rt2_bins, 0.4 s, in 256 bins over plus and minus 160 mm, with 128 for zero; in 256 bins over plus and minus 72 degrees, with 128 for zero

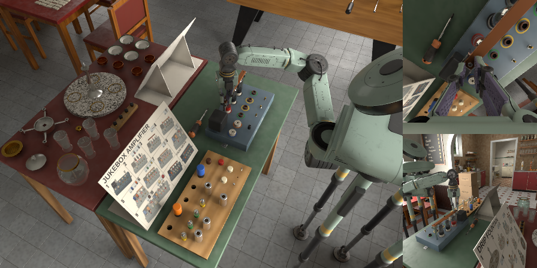R 679 -131 162, 0 0 -100, -77 -64 0, 16. Base. Camera 303 780 1189, 29 -53 -79, -89 -46 -2

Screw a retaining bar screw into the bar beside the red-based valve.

0 127 125 128 128 128 194 240 128 128 128
